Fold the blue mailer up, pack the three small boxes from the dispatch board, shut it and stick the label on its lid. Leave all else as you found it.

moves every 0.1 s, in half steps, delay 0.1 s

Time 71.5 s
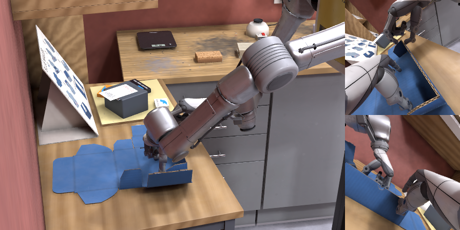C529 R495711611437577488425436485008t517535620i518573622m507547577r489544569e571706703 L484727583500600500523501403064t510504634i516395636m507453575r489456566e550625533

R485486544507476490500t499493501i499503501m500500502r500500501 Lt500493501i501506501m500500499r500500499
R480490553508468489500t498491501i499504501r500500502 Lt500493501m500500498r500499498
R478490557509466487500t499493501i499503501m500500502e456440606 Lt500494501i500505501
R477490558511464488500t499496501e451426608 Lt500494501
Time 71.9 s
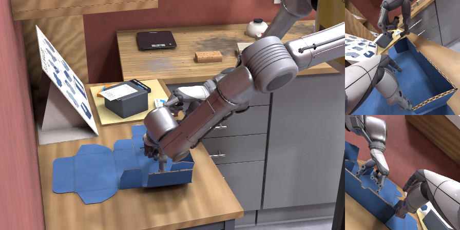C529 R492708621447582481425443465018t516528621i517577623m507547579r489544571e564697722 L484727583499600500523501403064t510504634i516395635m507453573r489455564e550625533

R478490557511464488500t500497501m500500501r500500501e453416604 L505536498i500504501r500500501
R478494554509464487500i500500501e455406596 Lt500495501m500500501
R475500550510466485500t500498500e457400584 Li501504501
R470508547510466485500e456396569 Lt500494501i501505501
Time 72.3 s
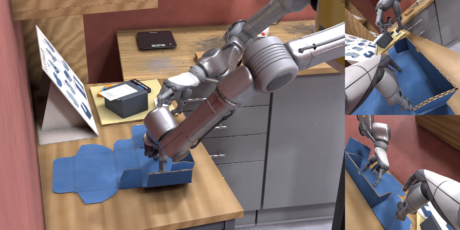C529 R488707633460588475433454442021t515525622i517577624m507547580r489544571e555678742 L484727583499600501523501403064t510504634i515396636m507453573r489455565e550625533

R465516543509464487500e453394554 Lt500492501i501506501
R461524538509464487500t500499500 Lt500491501i501507501m500500498r500500499
R459530534510464485500i500501500 Lt500491501i501506501r500500498
R457534533510464485500 Lt500493501i500505501
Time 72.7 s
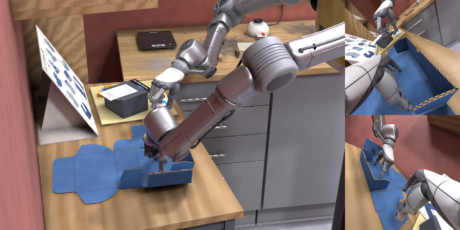C529 R481712641476593474448465422022t515524622i517578624m507547580r489544571e544656750 L484727583499600501523501403064t510504634i516396635m507453572r489455564e550625533

R456536531510464485500t500499501 Lt500494501i500504501
R460538528510466485500t500499500 Lt500495501i500503501m500500501r500500501
R462538527510472490500 Lt500496501i501502501m500500503r500501502
R472540521507486495500 Lr500501503
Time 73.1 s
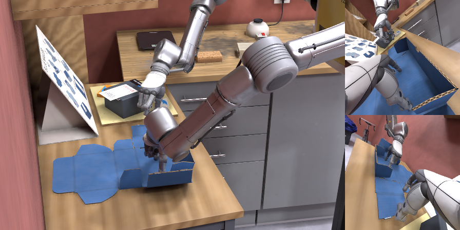C529 R473721648491597476467475409024t515523622i517578624m507547580r489544571e528633743 L484727583499600501523501403064t510504634i516396636m507453573r489456565e550625533

R488542509504496497500 Lt500495501i501503501m500500503r500501503
R496540503 Lt501491501i501507501m500500501r500500501
R498532499 Lt501487501i501511501m500500497r500499498
R498518499 Lt501485501i501512501
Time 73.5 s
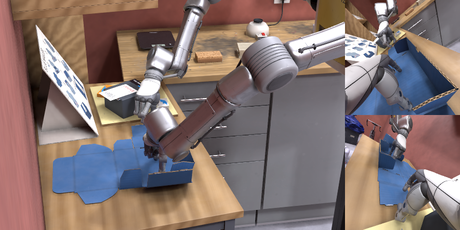C529 R472728649492597477468475409024t515522622i517578624m507547580r489544571e527635739 L484727583499600501523501403064t510505633i516396636m507453574r489456566e550625533

Lt501487502i501510502m500500497r500499497
Lt500491501i500507501m500500497r500499497
Lt500493501i500505501m500499498
R499510497501500498500 Lt500495501i501503501m500500501r499500500
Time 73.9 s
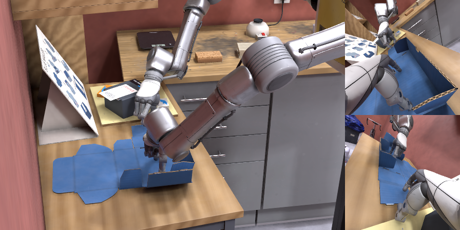C529 R472728649492597478468477408024t515523622i517578624m507547580r489544571e526635739 L484727583499600501523501403064t510504633i515395635m507452570r489454562e550625533

R498512495513500493500t500500501 Lt500496501i501502501m500500503r500501502
R498514492523500492500 Lm500501504r500501504
R498512492520500493500 Lm500500504r500501504
R498508495515500494500 Lt500495501i501503500
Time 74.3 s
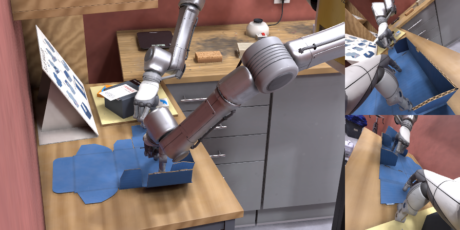C529 R472730649497599491467490406025t515522623i517578624m507547580r489544571e520627731 L484727583499600501523501403064t510504634i516396636m507453574r489456566e550625533

Rt500501500 Lt500493501i500505501m500500501
Lt500494501m500500499r500500499
Lt500495501i500503501
Lt500495501
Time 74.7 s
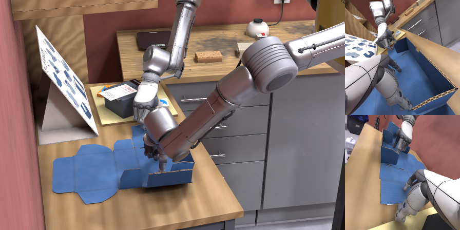C529 R472730649498600494467493406024t515522623i517579624m507547580r489544571e518624729 L484727583499600501523501403064t510504634i515396636m507453574r489456566e550625533

Lt500493501i501505501
R499502493497500501500t500501499 Lt500492501i501506501m500500499r500500499
R499502488495500502500i499501499 Lt500492501m500500498r500499498
R499502488 Lt500492501m500500498
R501500489495500502500 Lt500493501i501504501
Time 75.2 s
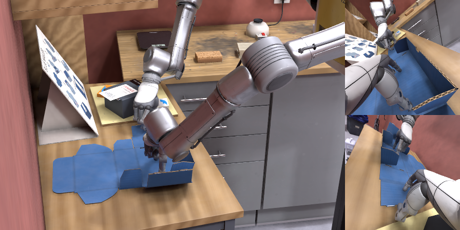C529 R472730647497600492467491406025t515522622i517579623m507547580r489544571e519626730 L484727583499600501523501403064t510504633i516396636m507453573r489455564e550625533

R502502488495500502500i500500501 Lt500494501i501503501
R503500486495500502500 Lt500495501i500502500m500500501r500501501
R502498488t501506500i500499500 Lm500500502r500501502
R503494490495500502500t501508500 Lm500500503r500501503
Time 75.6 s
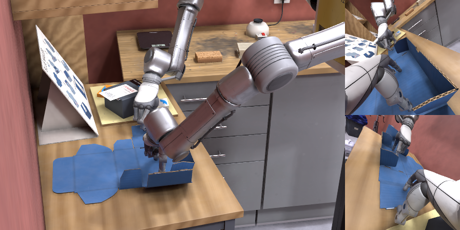C529 R472729646496599489467488406030t514517622i517579624m507547580r489544571e520629731 L484727584499600501523501403065t509505633i516396635m507453573r489456565e550625533

R503490490493500501500t502509500 Lt500496501i500501501
R502488492493500501500t502511499 Li501500501m500500502r500500502
R503484490492500502500t502512498 Lm500500502
R502480488489500503500t502513497 Lt501494501i501502500
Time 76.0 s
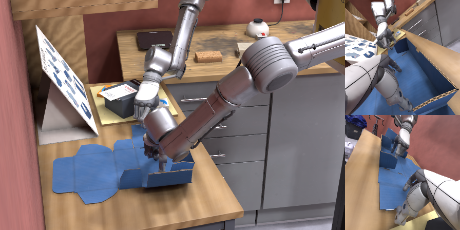C529 R473727646494599485468484407030t514516623i517579623m507547580r489544571e522630735 L484727584499600501523501403064t510505633i516397636m507453576r489456568e550625532

R502476483489502503500t503515497 Lt501489502i501507501m500500499r500500499
R504472480490502501500t503516497 Lt501486501i501510501m500500497r500500497
R505470473493500501500t503518497 Lt501488501i501508501m500500497
R506472467t503519496 Lt501489501i501506501m500500497r500499497
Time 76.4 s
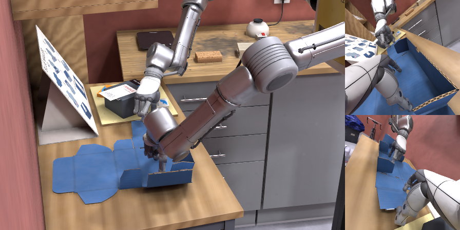C529 R473721644492597479468477408030t514516623i517579623m507547580r489544571e524630738 L484727584499600501523501403064t510505633i516397636m507453574r489456565e551625532

R507476463t504520496 Lt500492502i500504501m500500497r500499497
R505484469t504520496 Lt500493502i500503501r500499498
R499498493t503520497 Lt500494501i500502500m499500500r500500501
R493510521t502514499 Lm500500502r500501503
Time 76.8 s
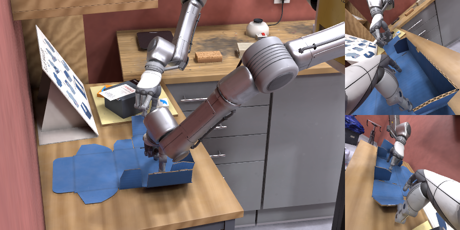C529 R474715641492597478468477408018t516528619i517579623m507547580r489544571e524627737 L484727584499600501523501403064t510505634i515396636m507453571r489455563e550625533

R489516537t501506500 Lt500492501i501506501r500501502
R491520538t498492503 Lt500494501i501505502
R495530527t498487504 Lt500496501i500504502
R496540511t498488503 Li500503501
